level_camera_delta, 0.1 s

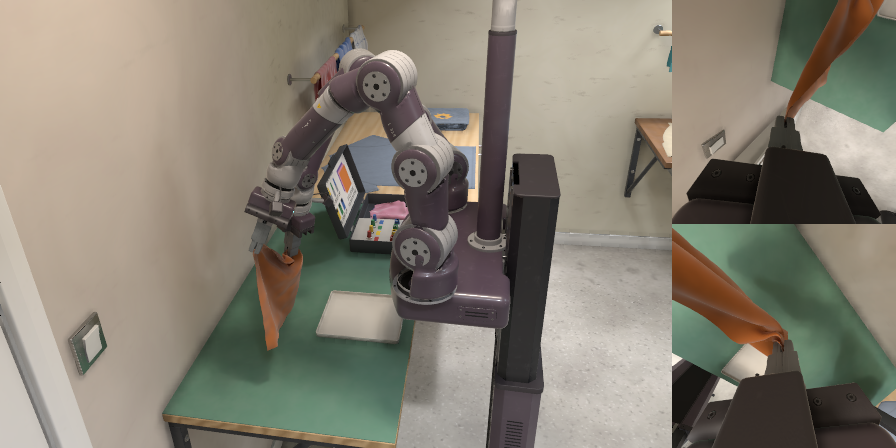R -158 767 1316, -20 98 9, -66 -20 73, 3. L -210 641 1125, -42 90 -9, 90 41 -13, 2. Base. Camera 1040, -3 47 88, 100 6 0

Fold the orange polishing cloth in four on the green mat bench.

R501500500500500500503 L500500500500500500503
